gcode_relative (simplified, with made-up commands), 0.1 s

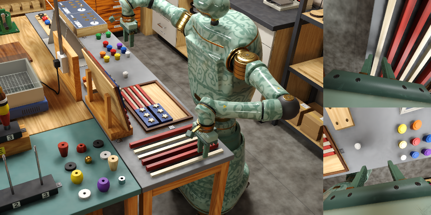R 365 -372 160, 0 0 -100, 1 -100 0, 60. L 399 417 36, 0 1 -100, 1 -100 -1, 27. Base. Camera 1143 1408 1101, -40 -72 -57, -88 47 3

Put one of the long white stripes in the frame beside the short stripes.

T2 G91 G1 X0.0 Y0.0 Z-6.0
